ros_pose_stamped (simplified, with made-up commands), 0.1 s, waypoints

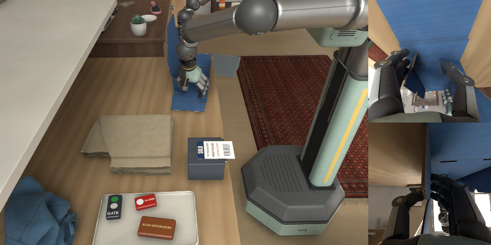R 626 -218 54, 12 81 -57, -99 13 -3, 0, tips 0 -8 142, 23 9 145, 0 7 145, -23 6 144. L 573 44 47, -9 -36 -93, 95 -30 2, 72, tips 0 39 150, 23 -51 150, 0 -50 150, -23 -55 149. Base. Camera 601 1086 721, 0 -77 -64, -100 1 -1
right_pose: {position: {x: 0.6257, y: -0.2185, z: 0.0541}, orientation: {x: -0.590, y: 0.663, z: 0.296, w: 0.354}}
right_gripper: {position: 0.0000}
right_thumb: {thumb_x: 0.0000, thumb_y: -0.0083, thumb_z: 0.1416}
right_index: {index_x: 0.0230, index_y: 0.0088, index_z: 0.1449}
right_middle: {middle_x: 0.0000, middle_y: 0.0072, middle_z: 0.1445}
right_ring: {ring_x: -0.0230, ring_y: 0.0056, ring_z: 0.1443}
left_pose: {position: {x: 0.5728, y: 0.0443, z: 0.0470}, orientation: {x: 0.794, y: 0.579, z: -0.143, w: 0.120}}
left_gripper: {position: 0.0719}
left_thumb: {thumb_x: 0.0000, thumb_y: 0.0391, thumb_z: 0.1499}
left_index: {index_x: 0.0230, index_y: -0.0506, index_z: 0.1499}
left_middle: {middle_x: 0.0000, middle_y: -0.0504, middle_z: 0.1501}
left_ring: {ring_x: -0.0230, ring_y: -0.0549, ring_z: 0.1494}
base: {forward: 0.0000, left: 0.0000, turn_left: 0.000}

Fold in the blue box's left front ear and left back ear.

right_pose: {position: {x: 0.6237, y: -0.2204, z: 0.0474}, orientation: {x: -0.589, y: 0.668, z: 0.294, w: 0.348}}
right_thumb: {thumb_x: 0.0000, thumb_y: 0.0078, thumb_z: 0.1329}
right_index: {index_x: 0.0230, index_y: -0.0058, index_z: 0.1373}
right_middle: {middle_x: 0.0000, middle_y: -0.0002, middle_z: 0.1415}
right_ring: {ring_x: -0.0230, ring_y: 0.0010, ring_z: 0.1428}
left_pose: {position: {x: 0.5735, y: 0.0448, z: 0.0474}, orientation: {x: 0.790, y: 0.582, z: -0.148, w: 0.124}}
left_gripper: {position: 0.0568}
left_thumb: {thumb_x: 0.0000, thumb_y: 0.0291, thumb_z: 0.1449}
left_index: {index_x: 0.0230, index_y: -0.0426, index_z: 0.1479}
left_middle: {middle_x: 0.0000, middle_y: -0.0424, middle_z: 0.1481}
left_ring: {ring_x: -0.0230, ring_y: -0.0429, ring_z: 0.1484}
base: {forward: 0.0007, left: 0.0005, turn_left: 0.000}
